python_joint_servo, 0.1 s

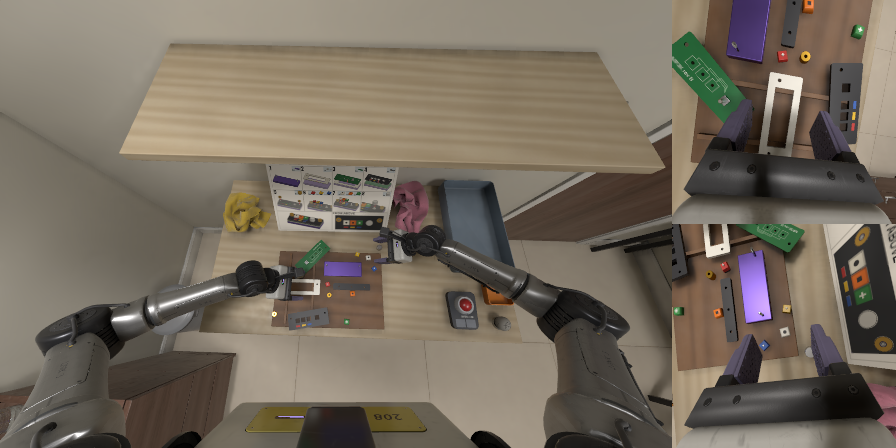R joints 31 47 -68 101 -97 44 -56, 405 -147 100, 2 67 -75, 100 -3 0, 62. L joints 26 50 -77 114 -121 41 -37, 296 126 74, -2 -59 -81, -100 3 0, 72. Torso joints 489. Base. Head 0 69. Camera 216 0 832, 36 0 -93, 0 -100 0
right.servo_j([0.546, 0.827, -1.190, 1.761, -1.697, 0.764, -0.970])
right.gripper.move(0.062)
left.servo_j([0.457, 0.869, -1.346, 1.982, -2.110, 0.724, -0.637])
left.gripper.move(0.072)
torso.move(0.489)
base.move(0.000, 0.000, 0.000)
head.move(-0.001, 1.200)

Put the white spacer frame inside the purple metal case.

right.servo_j([0.547, 0.826, -1.191, 1.762, -1.700, 0.765, -0.967])
left.servo_j([0.455, 0.866, -1.348, 1.972, -2.109, 0.718, -0.644])
head.move(-0.003, 1.200)
